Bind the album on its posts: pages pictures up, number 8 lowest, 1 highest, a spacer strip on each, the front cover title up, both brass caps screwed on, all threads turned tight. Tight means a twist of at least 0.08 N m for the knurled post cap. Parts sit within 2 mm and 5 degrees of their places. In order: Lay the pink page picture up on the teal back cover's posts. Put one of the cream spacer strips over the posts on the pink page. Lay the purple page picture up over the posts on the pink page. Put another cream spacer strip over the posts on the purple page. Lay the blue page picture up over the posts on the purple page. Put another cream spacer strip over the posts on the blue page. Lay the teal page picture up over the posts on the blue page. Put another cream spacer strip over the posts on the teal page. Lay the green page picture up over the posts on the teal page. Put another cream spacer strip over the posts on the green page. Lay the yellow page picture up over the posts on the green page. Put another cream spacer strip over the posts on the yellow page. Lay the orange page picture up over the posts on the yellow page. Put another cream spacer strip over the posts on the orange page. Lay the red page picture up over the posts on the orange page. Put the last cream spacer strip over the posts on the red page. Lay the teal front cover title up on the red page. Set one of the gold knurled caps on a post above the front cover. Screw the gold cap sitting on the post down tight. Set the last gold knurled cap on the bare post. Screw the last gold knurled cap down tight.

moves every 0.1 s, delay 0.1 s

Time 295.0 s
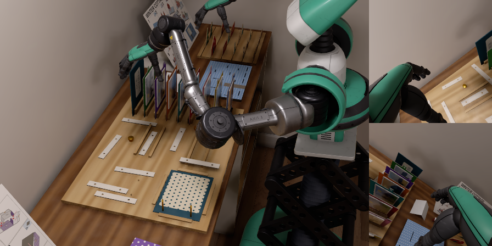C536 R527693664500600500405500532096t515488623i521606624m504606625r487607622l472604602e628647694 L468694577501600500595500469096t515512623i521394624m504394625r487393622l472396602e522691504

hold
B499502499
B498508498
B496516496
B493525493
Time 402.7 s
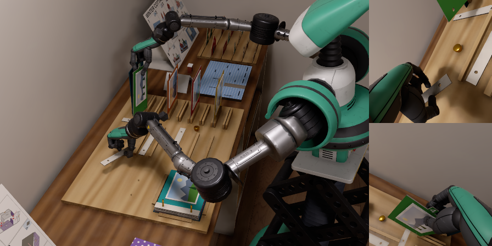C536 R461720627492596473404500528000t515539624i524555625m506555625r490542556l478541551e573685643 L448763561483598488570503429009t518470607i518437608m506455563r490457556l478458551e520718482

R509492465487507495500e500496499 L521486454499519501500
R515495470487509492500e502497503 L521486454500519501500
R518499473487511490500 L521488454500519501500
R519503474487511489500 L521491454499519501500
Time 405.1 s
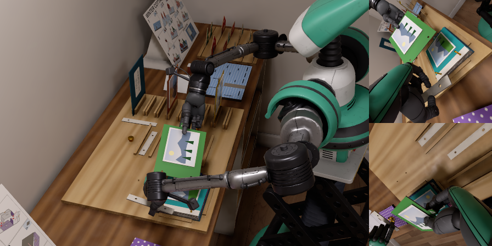C536 R501734553483526405489595528001t514539624i523555625m506554625r490543556l478541551e576702648 L480751490471595509474501403009t517470606i518437608m506455565r490458558l478459553e559673445

R516523476489509491500e503517498
R512526481492507493500e503516497
R508526486495504496500e503516496
R504521492498502498500
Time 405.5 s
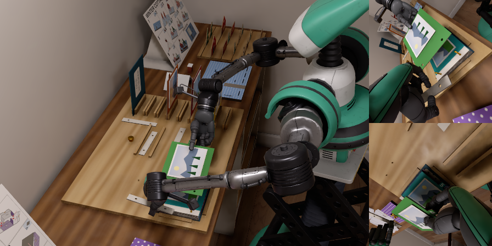C536 R507743544474515405502599515001t514539624i523555625m506554625r490543556l478541551e578710647 L480751490471595509474501403009t517470606i518437608m506455565r490458558l478459553e559673445

R501515497
R499508500
hold
hold
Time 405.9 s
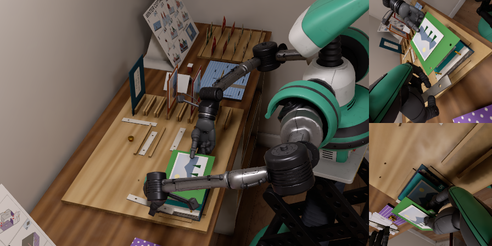C536 R507749542473514405503599514001t514539624i523555625m506554625r490543556l478541551e578714645 L480751490471595509474501403009t517470606i518437608m506455565r490458558l478459553e559673445

hold
R500500500
R499501500
R497504499
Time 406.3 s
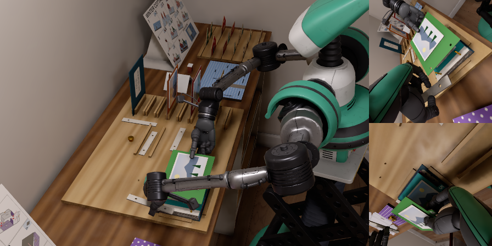C536 R507749542473514405503599514001t514539624i523555625m506554625r490543556l478541551e578714645 L480751490471595509474501403009t517470606i518437608m506455565r490458558l478459553e559673445

R495505498500500501500
R495506498
R497507499500499501500
R498508499
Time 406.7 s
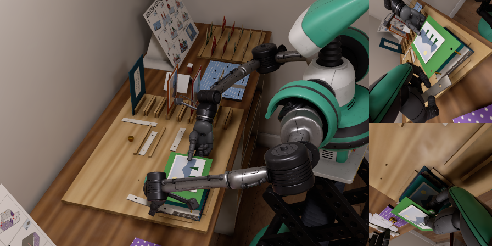C536 R505751542473514405502599514001t514539624i523555625m506554625r490543556l478541551e578715644 L480751490471595509474501403009t517470606i518437608m506455565r490458558l478459553e559673445

R499507500
R500507500
R500507500
R500506500
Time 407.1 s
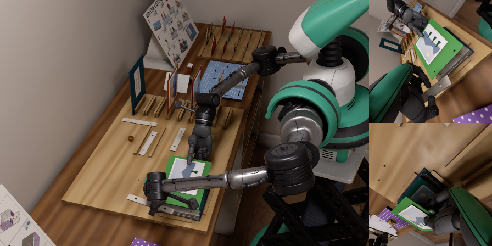C536 R505755542474514405502599514001t514539624i523555625m506554625r490543556l478541551e578717643 L480751490471595509474501403009t517470606i518437608m506455565r490458558l478459553e559673445

R500504500
hold
hold
hold
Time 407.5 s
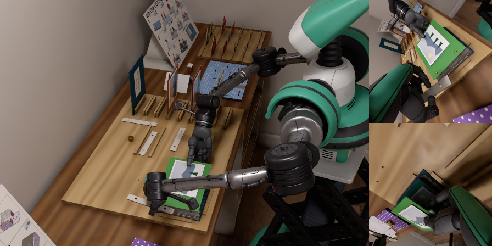C536 R505756542474514405502599514001t514539624i523555625m506554625r490543556l478541551e578718642 L480751490471595509474501403009t517470606i518437608m506455565r490458558l478459553e559673445

R501501500501501499500
R501504500504501499500t501510497i499496499m500496499 Lt500499500i500505497m500500501r500500501
R501506499508500498500t500503499i500499500m500499500
R500506499512500496500t500499500i500501500m500501500
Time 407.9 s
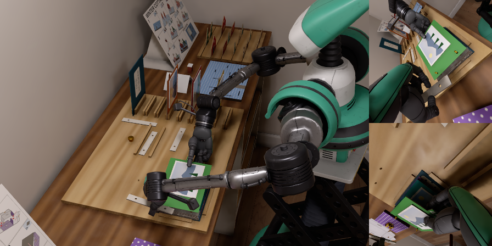C536 R505758542473518405503598518001t515539624i523555625m506555625r490543556l478541551e577717642 L480751490471595509474501403009t517471607i518438608m506455565r490458559l478459553e559673445

R500505499516500495500t500499500
R500504500518500495500t500498500i500502500m500502500
R500503500518500495500t500498500i500503500m500502500
R500503500518501494500t500495500i500505500m500505500r500499501l500499501e487487476
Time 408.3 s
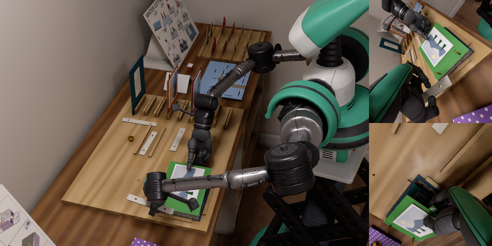C536 R505761542475540412510592539005t514537624i524557625m506557625r490543556l478541551e572710637 L480751490471595509474501403009t517471607i518438608m506455566r490458559l478459553e559673445

R500503500519501494500r500500503l500499504
R500503500519500495500r500499504l500499503e490492472
R501502504516500495500l501499506e493497477
R503501510513500496500t501500500r500497504e497498488 L501500500
